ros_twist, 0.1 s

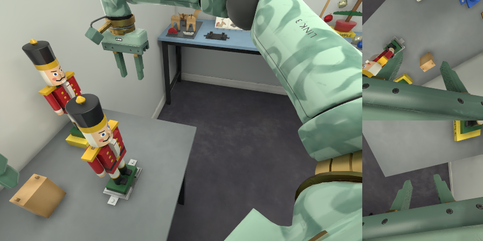R 631 -220 228, -1 1 -100, 81 59 0, 44. L 401 98 301, -1 2 -100, 22 97 1, 75. Base. Camera 184 -50 501, 54 -43 -72, -62 -78 0

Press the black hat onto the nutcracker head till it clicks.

finished: true
